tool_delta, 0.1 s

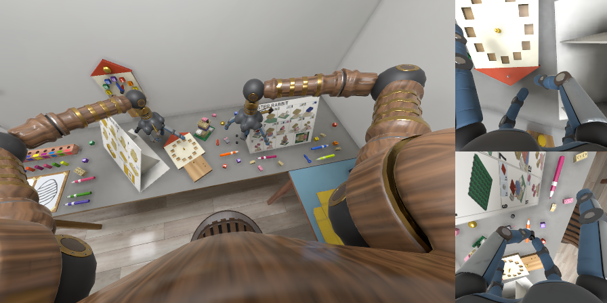R 99 667 478, 0 100 -1, -44 -1 -90, 10, tips 0 -15 179, 121 0 175, 0 15 179, -115 0 177. L -403 754 531, 0 100 0, -16 0 -99, 24, tips 0 22 179, 146 0 158, 0 -22 179, -146 0 158. Base. Camera 857, 0 87 49, 100 0 0

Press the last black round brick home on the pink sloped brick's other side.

R451519501500499500490t500509495i500500500m500488494r500500500 L500500500500500500501t500500500i500500500m500500500r501500501 B500500500
